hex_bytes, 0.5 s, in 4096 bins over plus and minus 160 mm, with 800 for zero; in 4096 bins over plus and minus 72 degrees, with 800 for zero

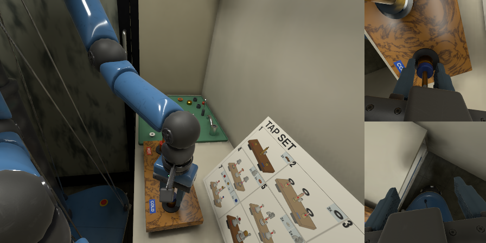R -91 379 42, 19 97 -16, -66 0 -75, 94. L 22 434 288, 0 100 1, 93 0 -37, 34. Base. Camera 511, 6 56 83, 99 -11 0

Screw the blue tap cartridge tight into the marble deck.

8008008008008008000008028058018057FF3EED16800800800
